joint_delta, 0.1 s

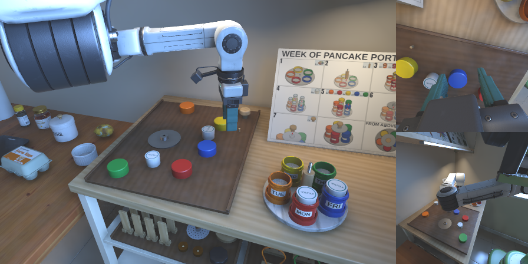R joints -38 75 93 109 -76 -92 -4, 716 -127 133, 0 0 -100, -92 -40 0, 56. Torso joints 506. Base. Camera 51 -287 531, 79 31 -54, 33 -94 -5

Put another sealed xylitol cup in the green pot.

R460491521451521527566500 B500500500
